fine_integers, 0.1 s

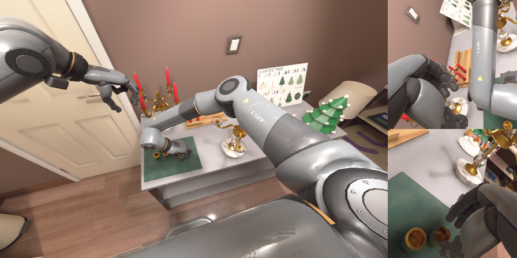R 468 -46 79, 0 -2 -100, 0 -100 2, 31, tips 17 23 123, 26 71 124, 6 71 124, -13 40 66. L 509 102 410, 2 -1 -100, -48 88 -1, 39, tips 17 -19 124, 26 -75 125, 6 -75 125, -13 -40 67. Base. Head -16 50. Camera 124 -21 683, 62 -18 -77, -27 -96 0
46803,-4556,7850,31253,-3,55,3133,1684,2324,12301,2573,7101,12399,560,7114,12422,-1313,4022,6550,50894,10215,41000,-7781,30288,-181,3940,1726,-1878,12372,2606,-7463,12475,560,-7472,12491,-1311,-4033,6658,0,0,0,-2764,8732

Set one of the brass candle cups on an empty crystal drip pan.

47133,-4674,6090,31268,3,83,3626,1682,2047,12341,2582,7314,12437,560,7337,12461,-1310,3973,6636,50874,10197,41008,-7779,30288,-184,3948,1732,-1887,12373,2621,-7467,12473,560,-7477,12487,-1322,-4053,6659,4,0,-3,-2776,8732
